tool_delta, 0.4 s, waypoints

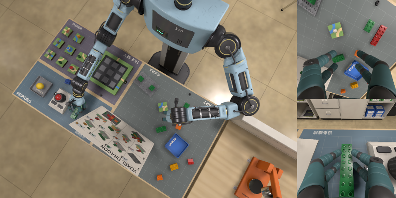R -471 1081 92, -36 70 -62, -86 0 50, 21, tips 19 -19 131, 19 18 131, -19 22 132, -19 -22 132. L 126 964 43, 0 100 0, 99 0 -12, 46, tips 19 31 131, 19 -31 131, -19 -31 131, -19 31 131. Base. Camera 1115, -1 99 15, 100 1 0

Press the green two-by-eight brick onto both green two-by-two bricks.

R503497464504500496501t500500500i500501500m500492498r500507498 L500500500i500500500m500500499r500500500
